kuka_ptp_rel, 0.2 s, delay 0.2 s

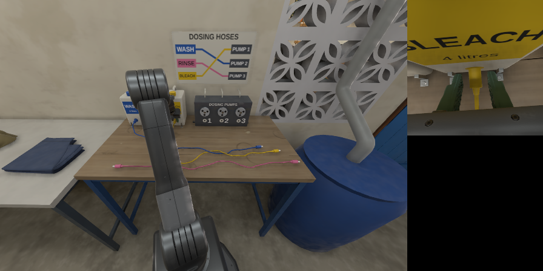R joints -6 43 71 -18 38 32, 752 -35 63, 50 -14 -86, -27 -96 0, 34. Torso joints 348. Base. Camera -83 -22 553, 77 -20 -61, -26 -97 0

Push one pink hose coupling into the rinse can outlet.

PTP_REL {A1 -0.80, A2 -5.02, A3 4.15, A4 5.65, A5 -0.42, A6 -10.30}
